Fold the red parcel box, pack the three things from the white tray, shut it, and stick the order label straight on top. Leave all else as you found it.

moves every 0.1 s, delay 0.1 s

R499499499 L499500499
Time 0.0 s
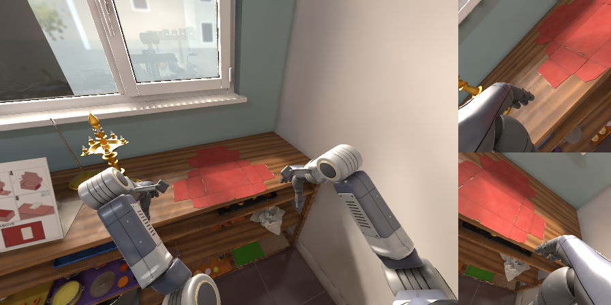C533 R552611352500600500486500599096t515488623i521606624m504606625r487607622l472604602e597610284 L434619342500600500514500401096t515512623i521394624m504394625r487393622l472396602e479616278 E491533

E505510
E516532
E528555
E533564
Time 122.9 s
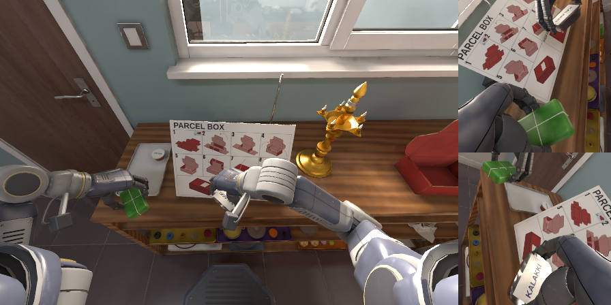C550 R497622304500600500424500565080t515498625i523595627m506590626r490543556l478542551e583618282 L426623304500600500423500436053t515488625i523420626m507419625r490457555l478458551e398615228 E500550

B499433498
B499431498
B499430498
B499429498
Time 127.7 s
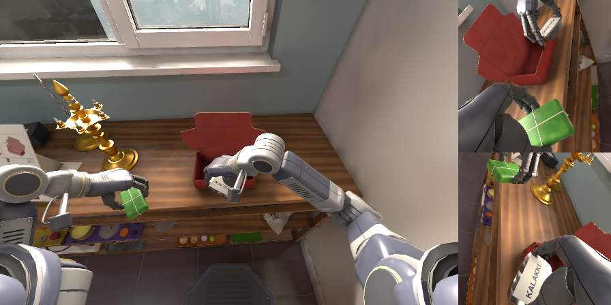C550 R491625319500600499409501541080t515497625i523595627m506590626r490543556l478542551e579611290 L426623304500600500423500436053t516488625i524420625m507419625r490457555l478458551e394615228 E500550

R490504532500483501500
R490505532500483501500
R490508535501483500500t500511501i500499500
R492513537501485500500e483484518
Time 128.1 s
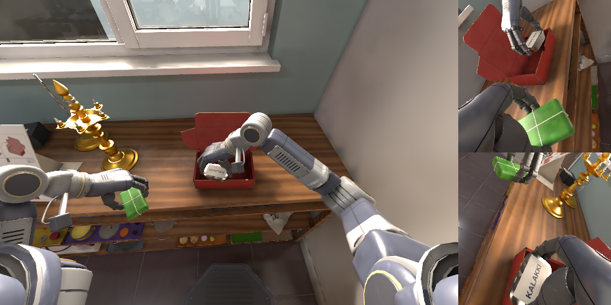C550 R487628334500600499401500515079t515497625i523593627m507590626r490543556l478542551e573605298 L426623304500600500423500436053t516488625i524420625m507419625r490457555l478458551e394615228 E500550

R495523534501491501500e485491511
R499533529501497501500
R501542518
R502544507
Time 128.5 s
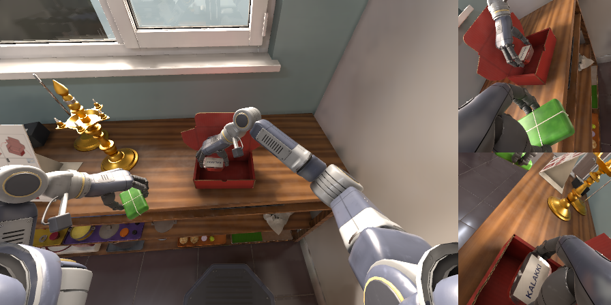C550 R485640349500600499400500504079t515498625i523594627m507590626r490543556l478542551e567604300 L426623304500600500423500436053t516488625i524420625m507419625r490457555l478458551e394615227 E500550

R502533501
R501518500
R501511500
R501509499
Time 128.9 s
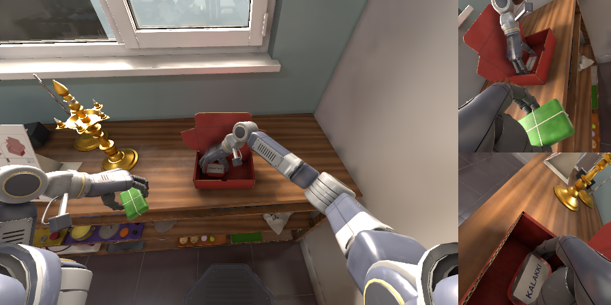C550 R485653350500600500400500504079t515498625i523594627m507590626r490543556l478542551e565608298 L426623304500600500423500436053t516488625i524420625m507419625r490457555l478458551e394615228 E500550

R501505499
R501501499
hold
hold
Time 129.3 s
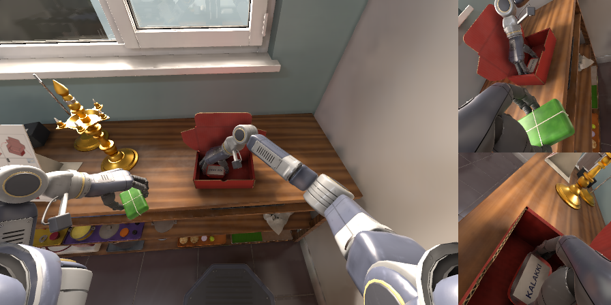C550 R485655350500600500400500504081t515496625i523594627m507591626r490543556l478542551e565609298 L426623304500600500423500436053t515488624i524420625m507419625r490457555l478458551e394615228 E500550

Rt500505501m500495500 Lt500484498
Rt500499500i500499500m500499500
Rt500499500i500502500m500501500
Rt500498500i500503500m500503500
Rt500497500i500501501m500504500
Rt500495499i500506499m500510500r500499502l500499501
Rt500496499i500507498m500510500r500497503l501497503
Ri500508497r500498506l500499503
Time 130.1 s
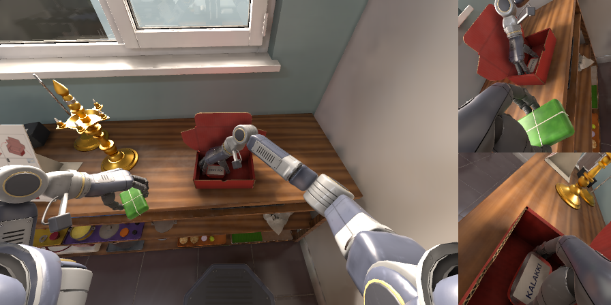C550 R485655350500600500400500504091t515492624i524599626m507597626r490542557l478542551e565609298 L426623304500600500423500436053t515488624i524420625m507419625r490457555l478458551e394615228 E500550

Rt501500500i500505498r500499504l501499505
Rt500501501i500504499l501499504
R500488498r500500502l501499504 L511500505500496500500
R500467495i500502499r500500502l500500502e506488508 L529502517500488500500
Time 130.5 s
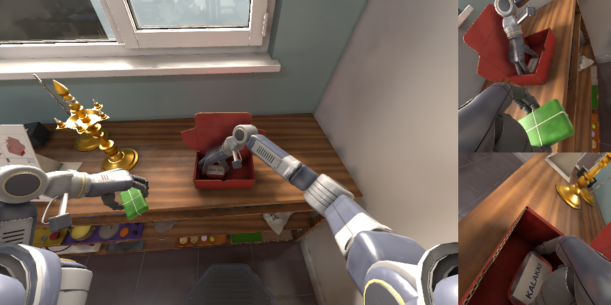C550 R485655350500600500400500504096t515490624i523604625m507603626r490540562l479539557e565608298 L427623304500600500424500436053t515488624i524420625m507419625r490457555l478458551e394615229 E500550

R502454490i500498500r500500502l500500502e510485509 L541504524500482500500
R502453483i500498501m500501499r500500502e510488507 L545504526500481500500
R509460478500502500500r500500502 L545503526501481500500
R523470477499506500500 L544503526501481500500
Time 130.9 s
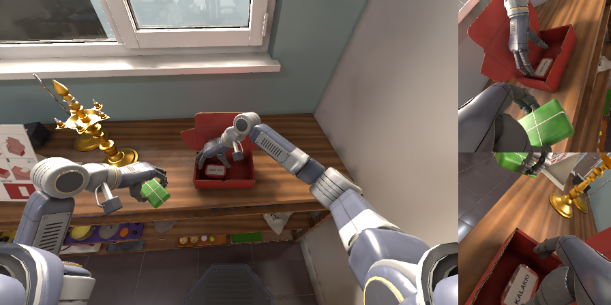C550 R485635345500600501400500504096t515491624i523604625m507604625r490540565l479539560e571603300 L444625315500600499442499418053t515488624i524420625m507419625r490457555l478458551e395618244 E500550

R536480480499510500500 L545503526501481500500
R545490484500513500500 L545504527501480501500
R549496487500515500500e532513469 L545504527501480500500
R550497488499515500500e530511467 L544504527501481500500
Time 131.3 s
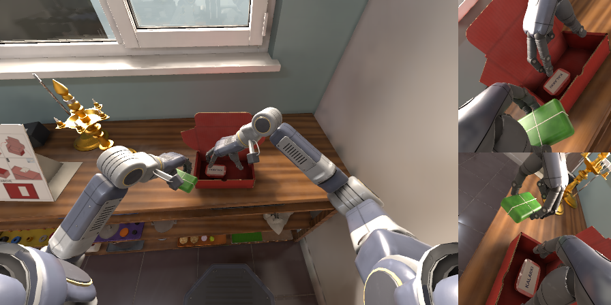C550 R501628337500600501402499521096t515491624i523603625m507604625r490540566l479539560e585609288 L463627327500600499469499405053t515488624i524420625m507419625r490457555l478458551e403618268 E500550

R550496489499515500500 L543504527501481500500
R549496488499515499500 L543504526501481500500
R549497488499515499500 L534502520501485500500
R549497489500515499500 L516500509501493500500
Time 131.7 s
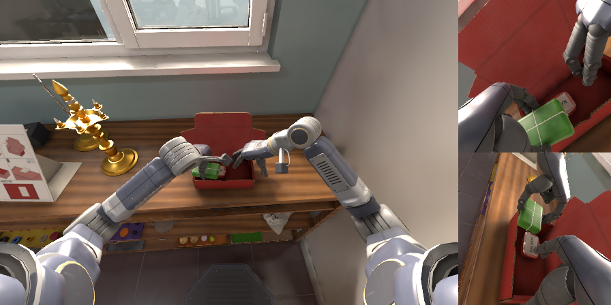C550 R523627332499600500410499544096t515491624i523603625m507604625r490540566l479539560e594615272 L482629338500600500496500400053t515488624i524420625m507419625r490457555l478458551e418615287 E500550

R548496489500515499500e513508465
R548496488500515500500e511506465
R548496487499514500500
R547496485499514499500
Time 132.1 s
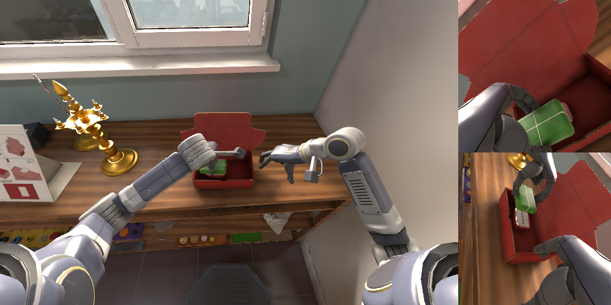C550 R542625328499600501421499561096t515491624i523603625m507604625r490540566l479539560e597618259 L484629340500600500500500400053t515488624i524420625m507419625r490457555l478458551e419615288 E500550

R544497479499513499500
R540497472500512499500
R537497466500511499500
R535497464499510500500
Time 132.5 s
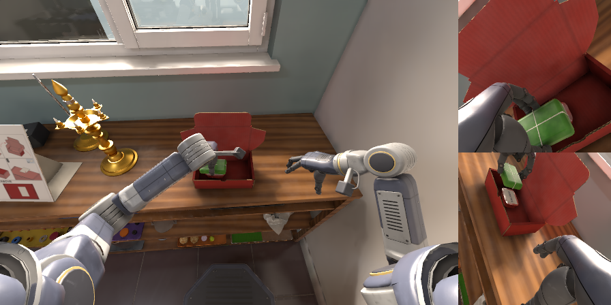C550 R562624318500600501435499576096t515491624i523603625m507604625r490540566l479539560e595622243 L484629340500600500500500400053t515488624i524420625m507419625r490457555l478458551e419615288 E500550

R535497464499510500500e486506468
R535497464500510499500e485505470
R527498472500508499500
R512499487499503500500
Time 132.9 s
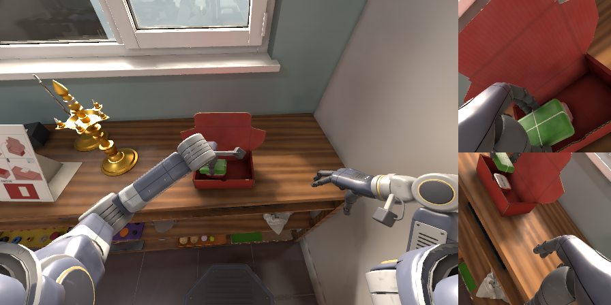C550 R578623302500600501449499586096t515491624i523603625m507604625r490540566l479539560e588626228 L484629340500600500500500400053t515488624i524420625m507419625r490457555l478458551e419615289 E500550

hold
hold
hold
hold
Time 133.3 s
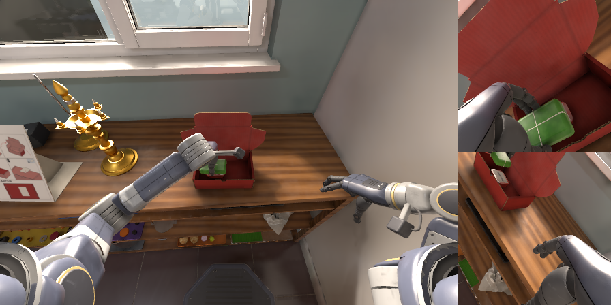C550 R581623299500600500451500587096t515491624i523603625m507604625r490540566l479539560e587626226 L484629340500600500500500400053t515488624i524420625m507419625r490457555l478458551e419615288 E500550

R499499498
L499499498e498497502
hold
R499499499
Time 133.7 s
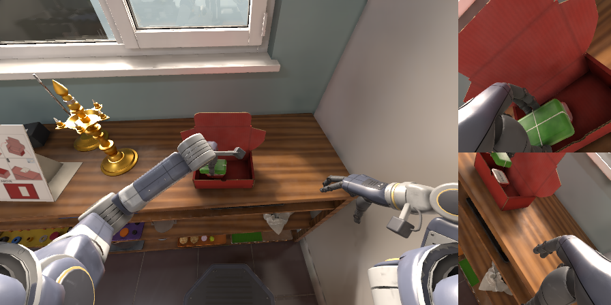C550 R581622299500600500451500587096t515491624i523603625m507604625r490540566l479539560e587626226 L484629340500600500500500400053t515488624i524420625m507419625r490457555l478458551e418614289 E500550

hold
hold
L499513513
L499528526
L499536523
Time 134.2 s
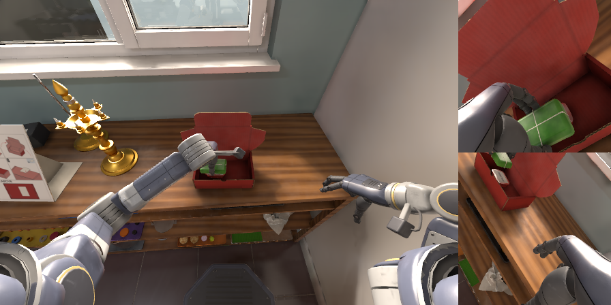C550 R581622299500600500451500587096t515491624i523603625m507604625r490540566l479539560e587626226 L484631343500600500500500400053t515488624i524420625m507419625r490457555l478458551e418614289 E500550

L499536513e500508490
L500528505
L499516501
L500507498
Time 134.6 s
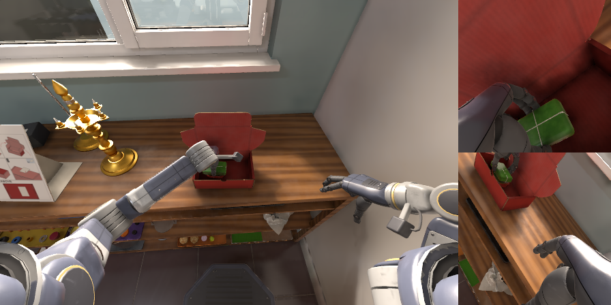C550 R581622299500600500451500587096t515491624i523603625m507604625r490540566l479539560e587626226 L484646349500600500500500400053t515488624i524420625m507419625r490457555l478458551e418618285 E500550

L499502499500500500500
hold
hold
Rt500499500 Lt500488499i499505500m500506500
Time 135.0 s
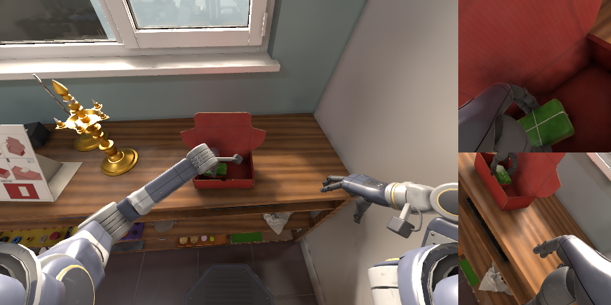C550 R581622299500600500451500587096t515491624i523603625m507604625r490540566l479539560e587626226 L484648350500600500500500400053t515487624i524420625m507419625r490457555l478458551e418618284 E500550

Lt500496500i500502500m500502500
Lt500501500i500499500m500499500
Lt500502500i500498500m500498500
Lt500503500i500497500m500497500
Lt500504500i500496500m500496500
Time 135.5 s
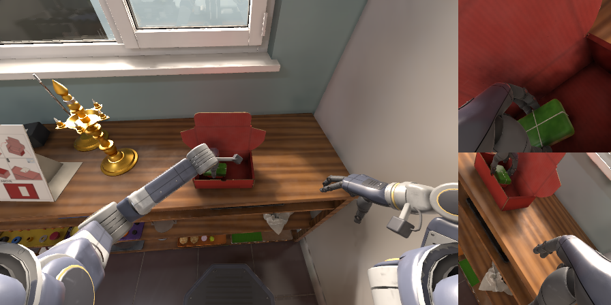C550 R581622299500600500451500587096t515490624i523603625m507604625r490540566l479539560e587626226 L484648350500600500500500400057t515489625i524418625m507417626r490457555l478458551e418618284 E500550

Lt500505500i500495500m500496500r500502504l500502504
Lt500503500r500501503l500501503
Lr500502506l501502505
Lr500501504l501500503
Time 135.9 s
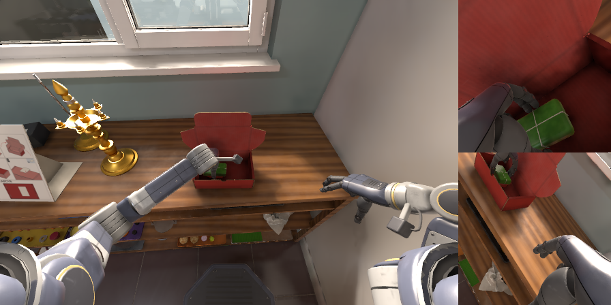C550 R581622299500600500451500587096t515490624i523603625m507604625r490540566l479539560e587626226 L484648350500600500500500400067t515494625i524413626m507412626r490458559l478459554e418618284 E500550

L500496498l500500503
L500478494r500500502l500500502
L499459489r500500502
L494456479500501500500r500500502l500500501e494489509
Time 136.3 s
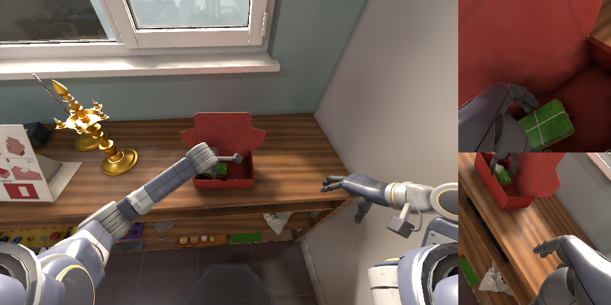C550 R581622299500600500451500587096t515490624i523603625m507604625r490540566l479539560e587626226 L484644348500600500500500400067t515494625i524412626m507412626r490460563l478460557e418618285 E500550

L487463470500503500500r500500502l500500501e488493500
L474476469500508500500r500500502e478501482
L461488471499512500500e470507465
L454493472499513500500l501501501e468509454
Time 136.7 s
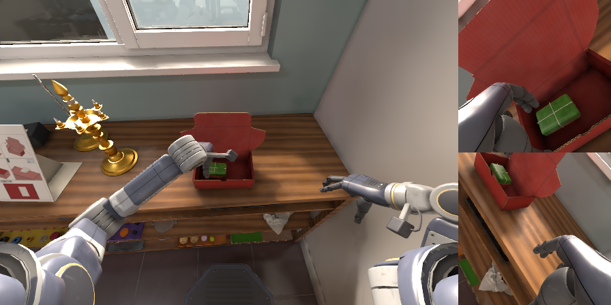C550 R581623299500600500451500587096t515490624i523603625m507604625r490540566l479539560e586626226 L478628338500600501493501400067t515494625i524412626m507412626r490460565l478460559e412616283 E500550

L453494473500513500500e472507448
L455495473499513500500
L455495473499513500500
L455494474500514500500
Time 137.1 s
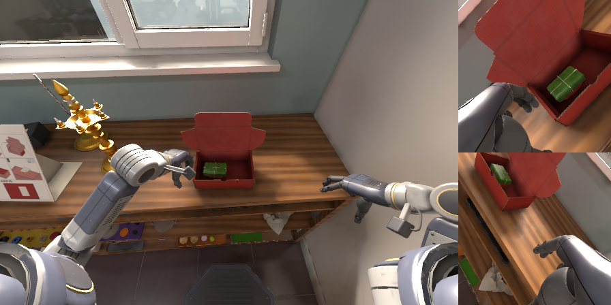C550 R581622299500600500451500587096t515490624i523603625m507604625r490540566l479539560e587626226 L456625325500600500471500404067t515494625i524412626m507412626r490460566l479461560e399620255 E500550

L455494474500514501500
L455494474499513501500e492495455
L458495475499512500500e494492462
L474497485499507500500
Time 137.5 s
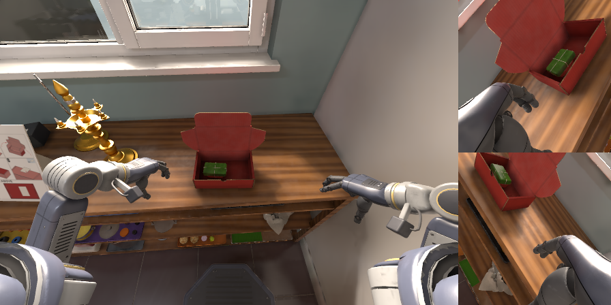C550 R581622299500600500451500587096t515490624i523603625m507604625r490540566l479539560e587626227 L438623315500600501454501411067t515494625i524412626m507412626r490460566l479461560e397619238 E500550

L491499495
hold
hold
L500500499500500500500
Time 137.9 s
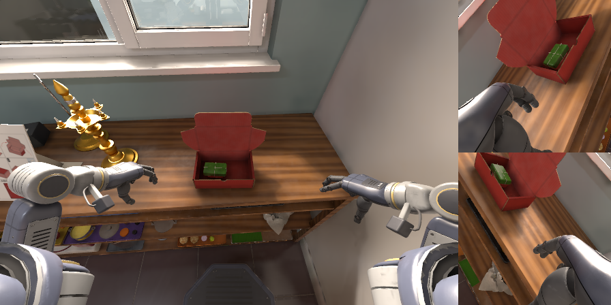C550 R581622299500600500451500587096t515490624i523603625m507604625r490540566l479539560e587626227 L431622312500600500449500414067t515494625i524412626m507412626r490460566l479461560e396618233 E500550

hold
B500501500
B500505500
B500511500
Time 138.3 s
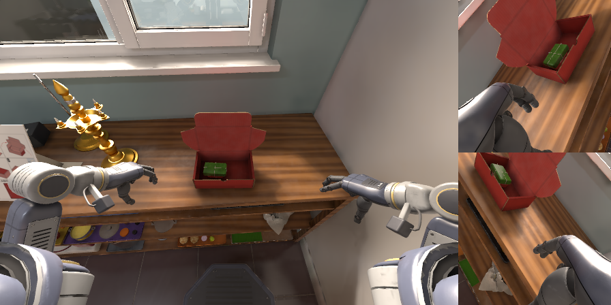C550 R581622299500600500451500587096t515490624i523603625m507604625r490540566l479539560e587626227 L431622312500600500449500414067t515494625i524412626m507412626r490460566l479461560e396618233 E500550

B500516501
L497500499 B501521501
B501527501
B501532501
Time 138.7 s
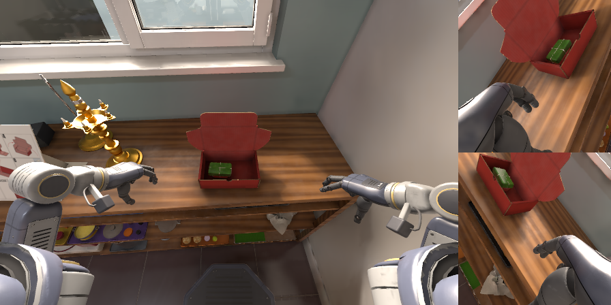C550 R581622299500600500451500587096t515490624i523603625m507604625r490540566l479539560e586626227 L431622312500600500449500414067t515494625i524412626m507412626r490460566l479461560e395618233 E500550

B501536502
B501541502
B501546502
B501550502
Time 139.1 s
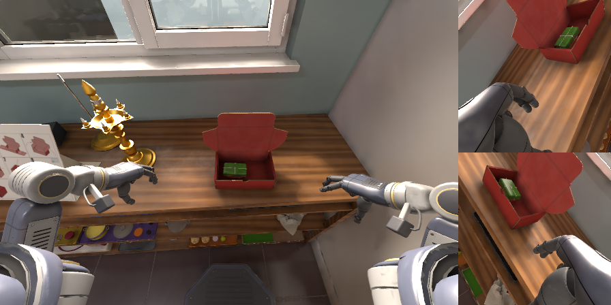C550 R581623299500600500451500587096t515490624i523603625m507604625r490540566l479539560e586626227 L431622312500600500449500414067t515494625i524412626m507412626r490460566l479461560e395618233 E500550

B501553502
B501557503
B501560503
B501563503
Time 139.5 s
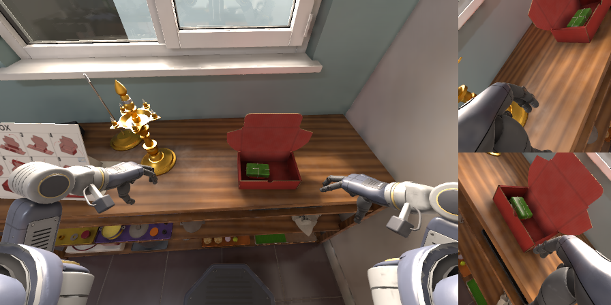C550 R581622299500600500451500587096t515490624i523603625m507604625r490540566l479539560e587626227 L431622312500600500449500414067t515494625i524412626m507412626r490460566l479461560e395618233 E500550

B502565503
B502567503
B501569503
B501571503
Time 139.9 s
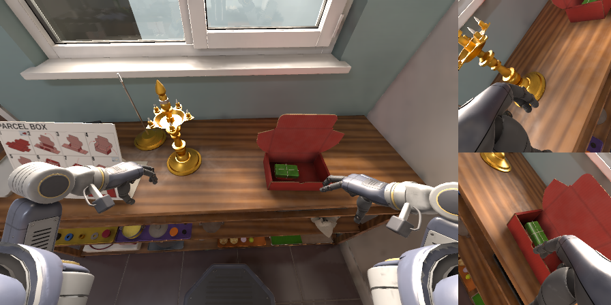C550 R581622299500600500451500587096t515490624i523603625m507604625r490540566l479539560e587626227 L431622312500600500449500414067t515494625i524412626m507412626r490460566l479461560e396618233 E500550

B502572503
B502572503
B501572503
B501571503
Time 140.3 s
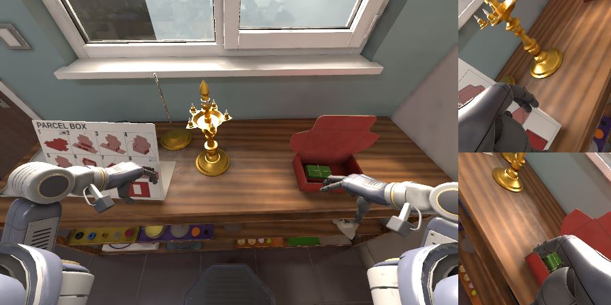C550 R581622299500600500451500587096t515490624i523603625m507604625r490540566l479539560e587626227 L431622312500600500449500414067t515494625i524412626m507412626r490460566l479461560e396618233 E500550

B502570503
B502569503
B501568503
B501566503
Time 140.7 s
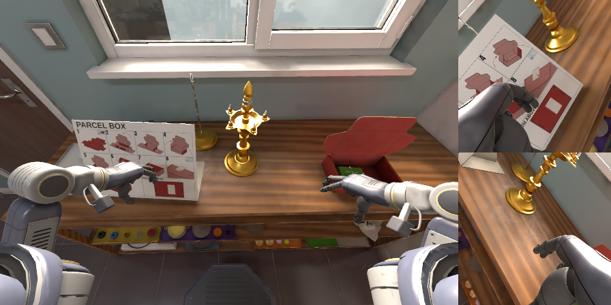C550 R581622299500600500451500587096t515490624i523603625m507604625r490540566l479539560e587626227 L431622312500600500449500414067t515494625i524412626m507412626r490460566l479461560e396618233 E500550

B502563503
B502560503
B501558502
B501554502
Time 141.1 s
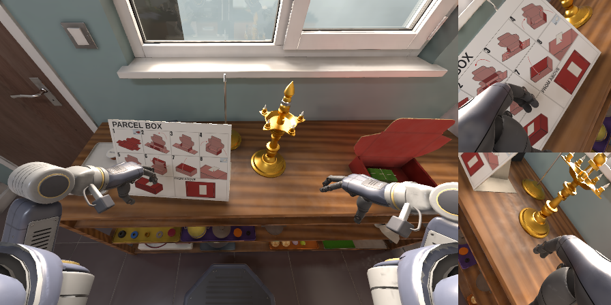C550 R581622299500600500451500587096t515490624i523603625m507604625r490540566l479539560e588626227 L431622312500600500449500414067t515494625i524412626m507412626r490460566l479461560e396618233 E500550

B501550502
B501546502
B501542502
B501537502
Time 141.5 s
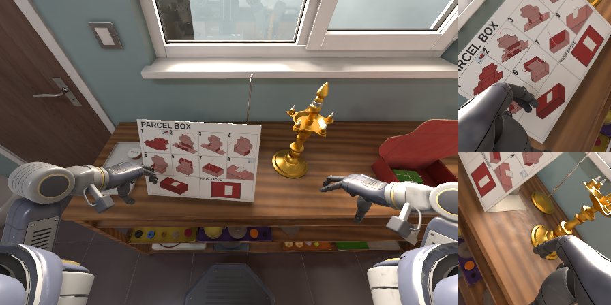C550 R581622299500600500451500587096t515490624i523603625m507604625r490540566l479539560e588626227 L431622312500600500449500414067t515494625i524412626m507412626r490460566l479461560e396618233 E500550

B500532501
B500527501
B501522501
B501517501
